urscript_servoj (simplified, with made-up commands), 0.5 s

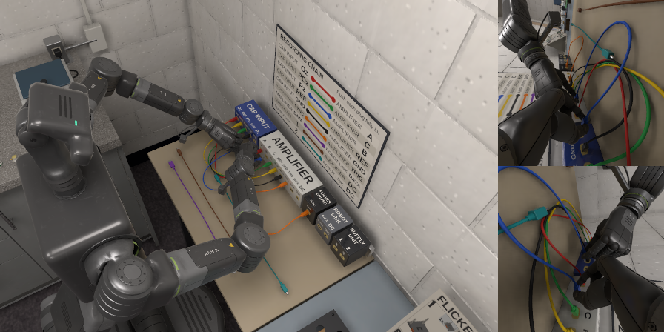R joints 61 -1 -93 64 21 -25 -4, 548 182 47, 70 4 -71, 0 100 7, 0, tips 14 35 125, 16 57 126, 7 45 63, -10 43 56, -22 42 51. L joints 65 60 -99 88 -18 14 31, 527 267 48, 70 -4 -71, -1 100 -7, 0, tips 14 -36 124, 16 -57 126, 7 -45 63, -10 -43 56, -22 -42 51. Torso joints 353. Base. Camera 80 -592 1209, 30 52 -80, 87 -49 0
right: servoj([1.0650, -0.0172, -1.6155, 1.1096, 0.3585, -0.4418, -0.0751])
right: rq_move(254)
right: set_thumb([0.014, 0.035, 0.125])
right: set_index([0.016, 0.057, 0.126])
right: set_middle([0.007, 0.045, 0.063])
right: set_ring([-0.010, 0.043, 0.056])
right: set_little([-0.022, 0.042, 0.051])
left: servoj([1.1337, 1.0534, -1.7360, 1.5321, -0.3129, 0.2367, 0.5415])
left: rq_move(255)
left: set_thumb([0.014, -0.036, 0.124])
left: set_index([0.016, -0.057, 0.126])
left: set_middle([0.007, -0.045, 0.063])
left: set_ring([-0.010, -0.043, 0.056])
left: set_little([-0.022, -0.042, 0.051])
set_torso([0.353])
set_base([0.000, 0.000, 0.0000])

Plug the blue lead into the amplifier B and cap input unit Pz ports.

right: servoj([1.0648, -0.0105, -1.6140, 1.1197, 0.3565, -0.4458, -0.0739])
right: rq_move(255)
right: set_thumb([0.017, 0.044, 0.122])
right: set_index([0.018, 0.048, 0.123])
right: set_middle([0.007, 0.045, 0.064])
right: set_ring([-0.011, 0.042, 0.056])
right: set_little([-0.021, 0.041, 0.052])
left: servoj([1.1386, 1.0502, -1.7405, 1.5325, -0.3137, 0.2332, 0.5455])
left: set_thumb([0.015, -0.045, 0.122])
left: set_index([0.017, -0.049, 0.123])
left: set_middle([0.007, -0.044, 0.063])
left: set_ring([-0.010, -0.043, 0.055])
left: set_little([-0.021, -0.041, 0.052])
set_base([0.000, 0.000, -0.0002])
